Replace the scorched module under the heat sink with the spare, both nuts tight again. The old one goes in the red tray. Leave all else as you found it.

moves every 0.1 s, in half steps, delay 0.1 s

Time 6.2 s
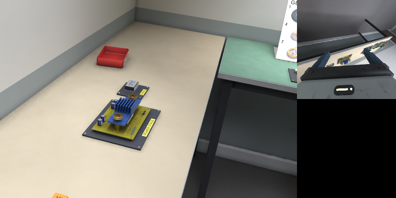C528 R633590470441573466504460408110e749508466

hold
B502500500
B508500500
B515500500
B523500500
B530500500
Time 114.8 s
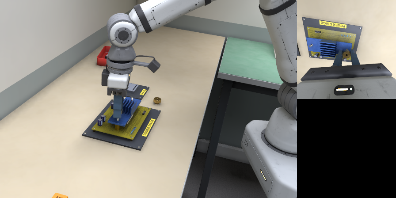C528 R490616448500600500494500400024e574519461

R500510500
R500512500
R500516500
hold
hold
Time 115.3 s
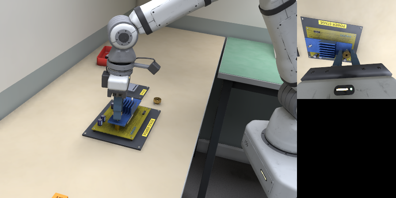C528 R490617448500600500494500400024e573519461

R500510500
R500506500
R502502498
R502498498
hold
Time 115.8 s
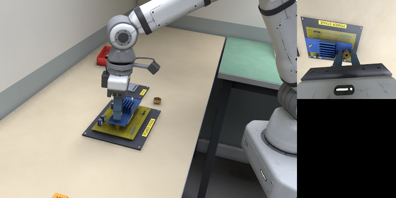C528 R490617448500600500494500400024e573519461

hold
R502500500
R502504500
R500506500
R500506500
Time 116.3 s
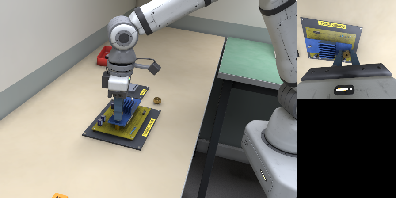C528 R491617448500600500494500400024e574519461

R500506500
R500508500
hold
hold
R498502500500548500500
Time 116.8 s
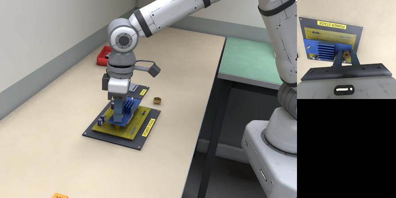C528 R491619448500600500494500400024e573519461

R498502500500598500500
R498502500502620500500
R498502500502622500500
R500502502502624500500
R500502502502624498500
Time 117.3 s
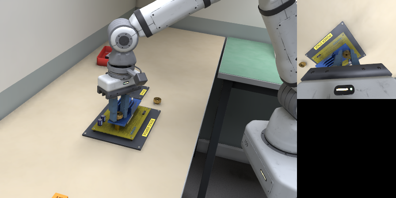C528 R491619448500600499418499443024e573519461

R500502502502622498500
R500502502502622498500
R500502502502622498500
R502502502502622498500
R502502502502622498500
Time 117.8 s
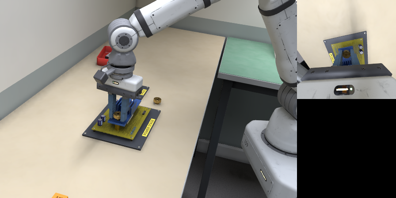C528 R490619448499600500414500550024e573519461

R502502502502622498500
R502502502502622498500
R504502502500620498500
R504502502500620498500
R504502500502622498500
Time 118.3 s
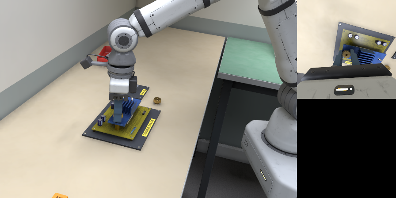C528 R490619448499600500508500600024e573519461

R504502500502622498500
R504502500500622498500
R504502500500622498500
R504502498502622498500
R502502498502622498500
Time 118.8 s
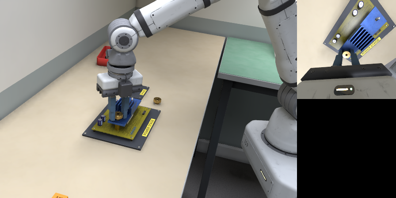C528 R490619448499600500593501536024e573519461

R502502498500622498500
R502502498500622498500
R502502498500622498500
R500502498500620498500
R500502498500612498500
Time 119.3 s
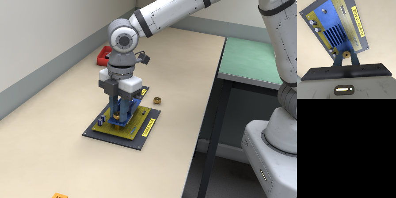C528 R491619448500600500572500431024e573519461

R500502498500572500500
R500502500500528500500
hold
hold
R500502500500498500510
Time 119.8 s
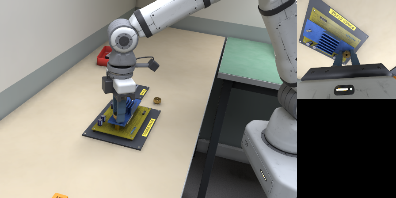C528 R491619448500600500537500407024e573519461

R500502500500498500509
hold
R500498500500500500500
R500498500500492500500
R500500500500450500500
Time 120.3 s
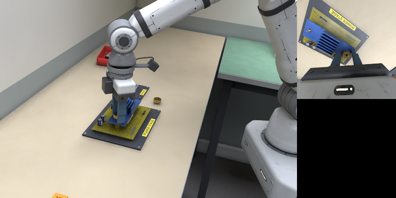C528 R491619448500600500537500407033e573519461

R500500500498406500500
R500498500498384500500
R500498500498378500500
R500498500500378500500
R500500500500378500500
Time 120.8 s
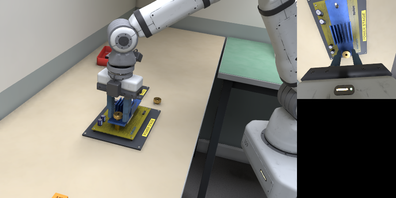C528 R491619448500600500596500473033e573519461

R500500500498378500500
R500498500498378500500
R500498500498380500500
R500498500498380500500
R500500500498378500500
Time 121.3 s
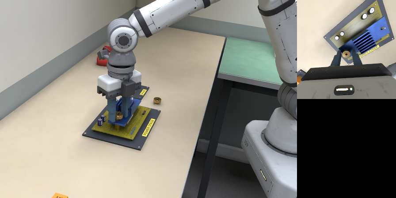C528 R490619448500600500566500575033e573519461

R500500500500378500500
R500500500500378500500
R500498500498378500500
R502498500498378500500
R502498500498378500500
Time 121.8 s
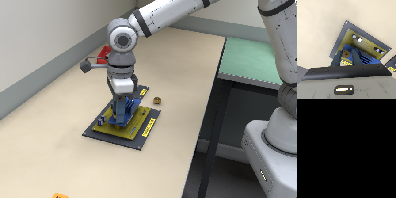C528 R490619448500600500461500592033e573519461

R500498500500378500500
R500500500500380502500
R500500500498380500500
R500498500498378500500
R500498500498378500500
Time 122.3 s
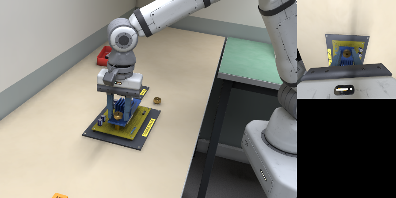C528 R490618448500600500400500504033e573519461

R502498500500386500467
R500498500500428500500
R500500500
hold
hold
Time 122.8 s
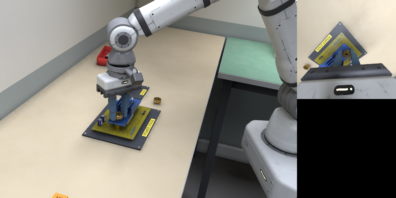C528 R490618448500600500418500442025e573519461

R500500500500500500500
R500500500500508500500
R500500500500550500500
R500500500500594500500
R500500500502616500500
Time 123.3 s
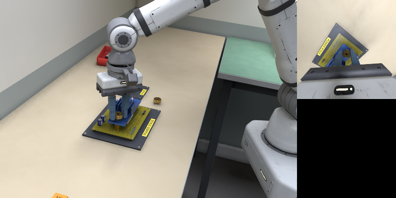C528 R490618448500600500407500464024e573519461

R500500502502622500500
R502500502502622500500
R502500502502622500500
R502500502502622500500
R502500502502622498500
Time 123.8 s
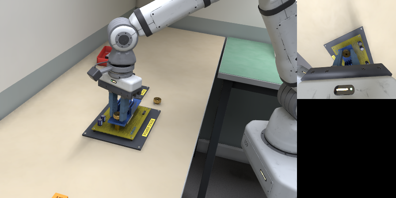C528 R490618448500600500427500568024e573519461

R502500500502622498500
R502500500502620498500
R502500500502620500500
R502500500502622500500
R502500500502622498500
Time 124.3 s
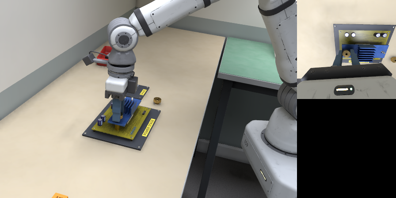C528 R490618448500600500530500595024e573519461

R502500500502622498500
R502500500502622498500
R502500500502622498500
R502500500502622498500
R502500500502622498500
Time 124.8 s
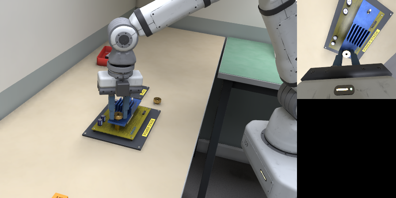C528 R490618448500600500599501514024e573519461

R502500500502622498500
R502500500502620498500
R500500500502620498500
R500500500500614498500
R500500500500572500500
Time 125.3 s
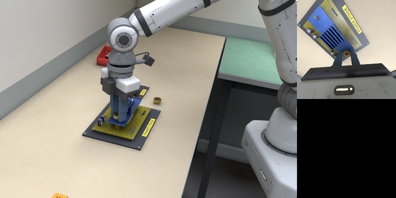C528 R490618448500600500556500417024e573519461

R500500500500528500500
hold
hold
R500500500500498500510
R500500500500498500509
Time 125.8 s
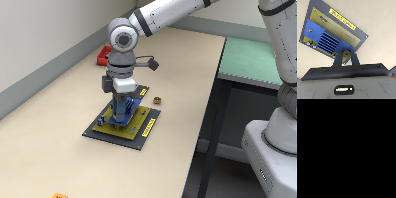C528 R490618448500600500537500407024e573519461

hold
hold
R500500500500492500500
R500500500500450500500
R500500500500406500500
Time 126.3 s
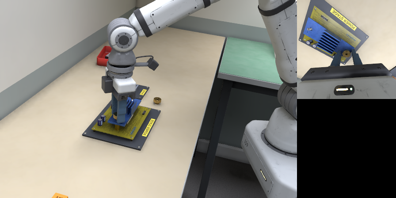C528 R490618448500600500543500410033e573519461

R502500500498384500500
R502500500498380500500
R500498500498378500500
R500498500500378500500
R500500500500378500500
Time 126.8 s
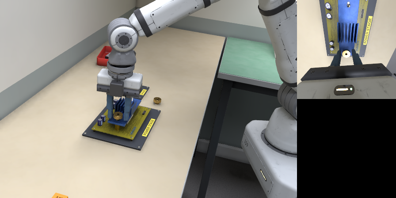C528 R490618448500600500600500495033e573519461

R500500500498378500500
R500500500498378500500
R500500500498380500500
R500500500500380500500
R500500502500378500500
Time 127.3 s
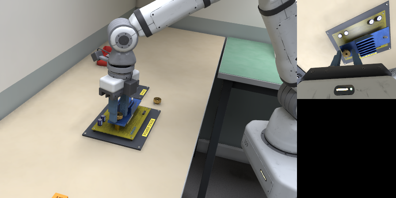C528 R490618448500600500548500588033e573519461

R500500500498378500500
R500498500498378500500
R500498500500378500500
R502500500500378500500
R502500500498380500500
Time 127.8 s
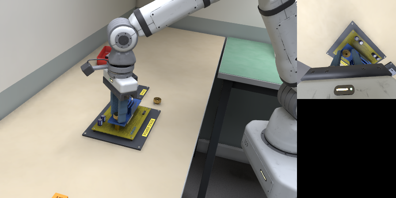C528 R490618448500600500441500581033e573519461

R500500500498380500500
R500500500498378500500
R500500500500378500500
R500500500500378502500
R500498500498386500466
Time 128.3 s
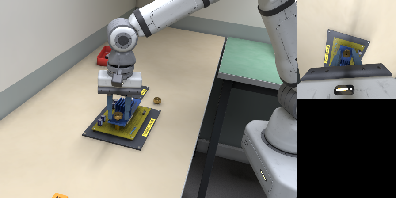C528 R490618448500600500402500482033e573519461

R500498500498428500500
hold
hold
R500500500500500500500
hold
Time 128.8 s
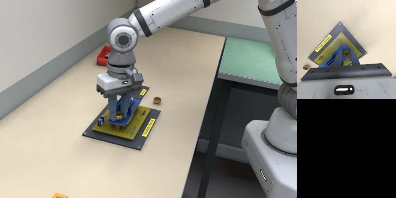C528 R490618448500600500418500442024e573519461

R500500500500508500500
R502500500502550500500
R502500500502596500500
R502500500502618500500
R502500500500622500500
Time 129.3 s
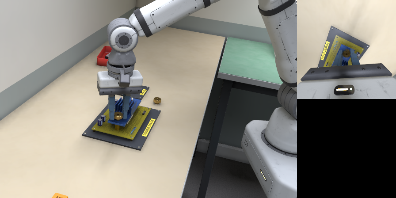C528 R490618448500600500401500485024e573519461

R502500500500620500500
R502500500502620498500
R502500500502622498500
R502500500502622498500
R502500500500622500500
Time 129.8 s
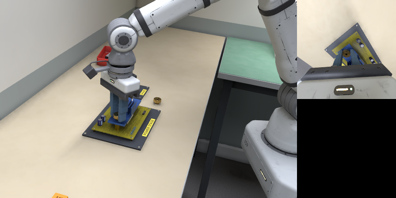C528 R490618448500600500444500583024e573519461

R502500500502622500500
R502500500502622500500
R502500500502622500500
R502500500502622498500
R502500500500622498500
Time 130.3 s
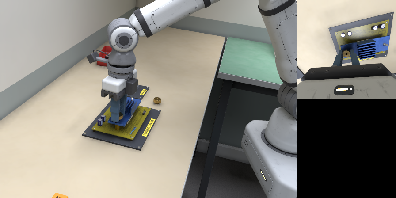C528 R490618448500600500551500586024e573519461

R502500500502622500500
R502500500502620500500
R502500500500620498500
R502500500500622498500
R502500500502622498500
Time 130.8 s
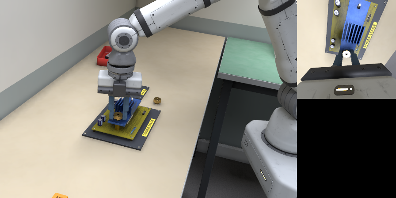C528 R490619448500600500600500492024e573519461

R502500500502622498500
R502500500500622498500
R502500500500614500500
R502500500500572500500
hold
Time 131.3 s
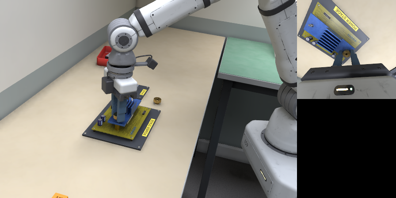C528 R490619448500600500542500409024e573519461

R502500500500504500500
hold
hold
R502500500500500500510
R502500500500500500509
hold
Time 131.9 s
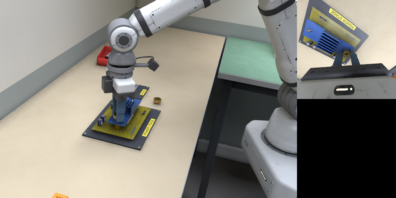C528 R490619448500600500536500407024e573519461

R500500500500498500500
R498498500500490500500
R500498500500450500500
R500500500500404500500
R500500500500382500500
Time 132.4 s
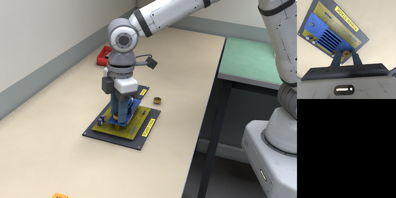C528 R491619448500600500559500419033e573519461

R500500500498380500500
R500498500498380500500
R500500502498378500500
R500500500500378500500
R500500500500378500500
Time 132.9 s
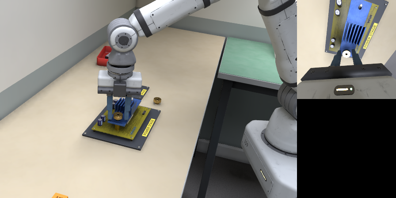C528 R490619448500600500598500517033e573519461

R500500500498378500500
R500500500498378500500
R502500500498378500500
R502498500500378500500
R500498500500380500500
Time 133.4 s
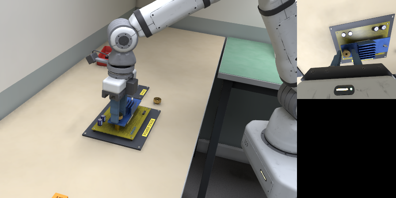C528 R491619448500600500526500596033e573519461

R500500500498380500500
R500500500498378500500
R500500502500378500500
R500500500500378500500
R500500500498378500500
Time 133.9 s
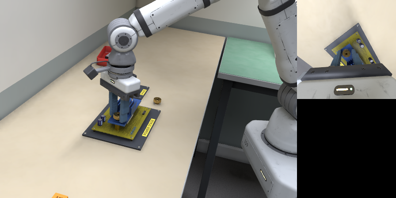C528 R491619448500600500425500566033e573519461

R500500500498378500500
R500498500498380500500
R500500500498380500500
R500500500498386502467
R502500500500428502500
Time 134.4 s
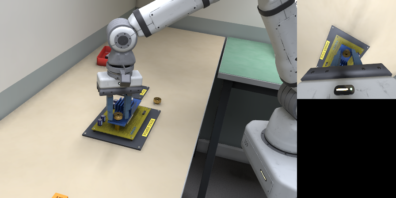C528 R490619448500600500408500461033e573520461

R502498500500474500500
hold
R500498500500508500500
R500500500502550500500
R500500500502596500500
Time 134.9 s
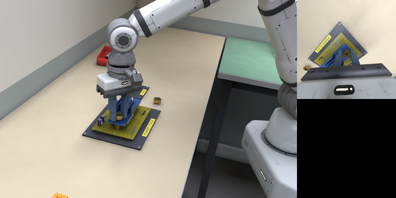C528 R490619448500600500415500447024e573519461

R502500500502618500500
R502500500502620498500
R502500500502620498500
R502500500502622498500
R502500500500622498500
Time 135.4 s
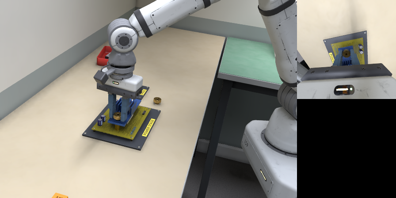C528 R490619448500600500413500550024e573519461

R502500500500622500500
R502500500500622498500
R502500500502622498500
R502500500502622498500
R502500500502622500500
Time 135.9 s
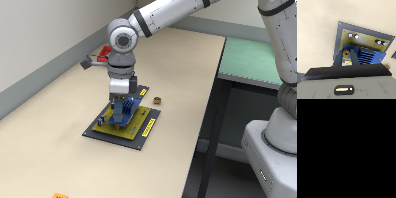C528 R490619448500600500508500600024e573519461

R502500500502622500500
R502500500502622500500
R502500500502622500500
R502500500502622498500
R502500500502620498500
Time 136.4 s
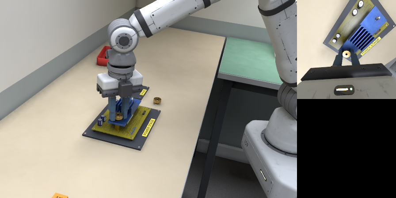C528 R490619448499600500593501536024e573519461

R502500500502620498500
R502500500502622498500
R502500500502622498500
R502500500500622498500
R502500500500614500500
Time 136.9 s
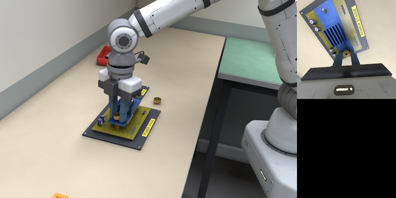C528 R490619448500600500573500431024e573519461

R502500500500572500500
hold
R502500500500504500500
hold
hold
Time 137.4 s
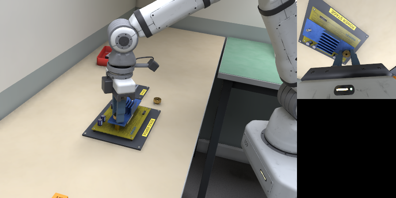C528 R490619448500600500537500407024e573519461

R502500500500500500510
R502500500500500500509
hold
R500498500500498500500
R498498500500490500500
R498498500500452500500
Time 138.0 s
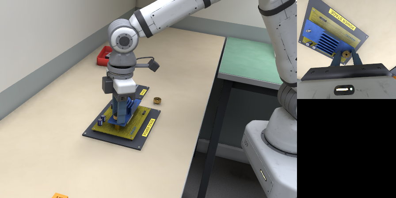C528 R491619448500600500537500407033e573519461

R500500500500410500500
R500500500500388500500
R500500500498384500500
R500500500498384500500
R502500502498386500500
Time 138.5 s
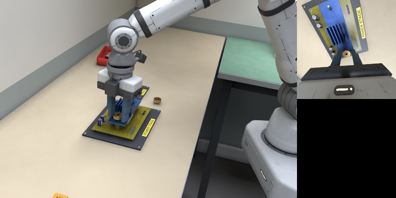C528 R490619448500600500591500459033e573519461

R502498500500384500500
R500498500500384500500
R500500500498384500500
R500500500498384500500
R500500500498384500500
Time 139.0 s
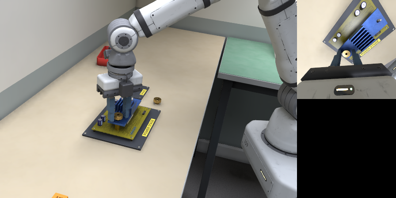C528 R491619448500600500580500560033e573519461

R500500500500386500500
R500500500500386500500
R500498500498384500500
R500498500498384500500
R500500502500384500500
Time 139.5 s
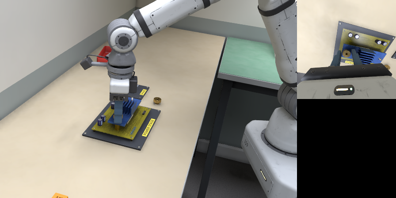C528 R490619448500600500486500599033e573519461

R500500500500384500500
R500500500498384500500
R500500500498384500500
R502500500498384500500
R502500500498386500500
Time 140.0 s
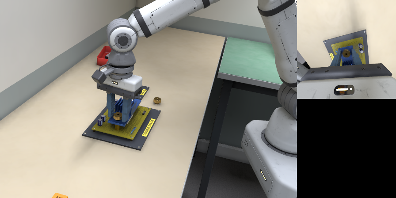C528 R490619448500600500406500534033e573520461

R500500500500386502500
R500498500500384502500
R500498500498384500500
R500500500498384500500
R500500500498392500466
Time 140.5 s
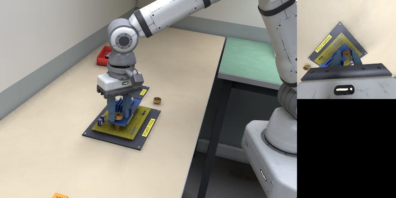C528 R491619448500600500425500434033e573519461

R500500500500432500500
R500500500500476500500
R500500500500496500500
hold
hold
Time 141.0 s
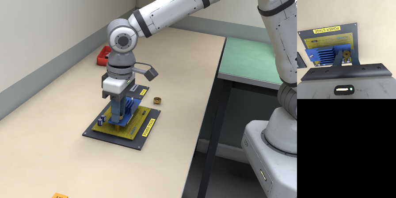C528 R490619448500600500467500406024e573519461

hold
hold
R502498500500550500500
R502498500502600500500
R502498500502620500500
R502498500502620500500
